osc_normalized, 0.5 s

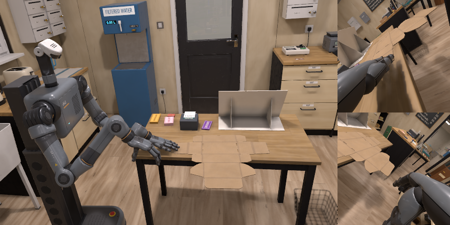R 547 -231 994, 0 0 -100, 100 0 0, 96, tips 17 -13 122, 29 106 123, 6 107 125, -18 107 121. L 562 110 777, 13 1 -99, -98 -12 -13, 29, tips 58 -104 74, 33 -143 96, 6 -155 99, -22 -144 97. Base. Camera 806 -1220 1725, -12 89 -44, 99 9 -8

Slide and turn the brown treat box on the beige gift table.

[0.000, 0.000, 0.000, 0.000, 0.000, 0.000, -1.00, 0.000, 0.000, 0.000, 0.000, 0.000, 0.000, 0.000, 0.000, 0.000, 0.000, 0.000, 0.000, -0.246, -0.024, 0.002, 0.002, 0.003, 0.020, 0.72, 0.000, 0.000, 0.000, 0.000, 0.000, 0.000, 0.000, 0.007, 0.008, 0.000, 0.000, 0.000, 0.000, 0.000, 0.000]
